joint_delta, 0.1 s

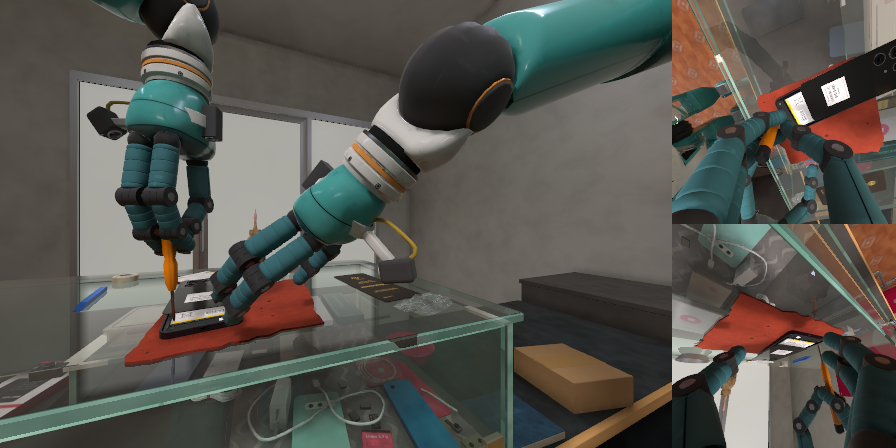R joints 113 71 -102 136 50 -41 -16, 439 -64 47, 56 46 -69, -64 77 0, 85, tips 0 -51 145, 12 51 147, -12 51 147. L joints 122 40 -93 83 -61 84 41, 465 28 98, -1 1 -100, 92 -39 -1, 0, tips 0 4 144, 12 -6 147, -12 -4 145. Torso joints 483. Base. Head -22 0. Camera 191 -34 112, 92 -38 0, -38 -92 0

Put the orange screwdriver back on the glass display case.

R499500500500500500500499t500499500i500500500m500500500 L521500465501523483747500t500498499i500503499m500500500 B500500500
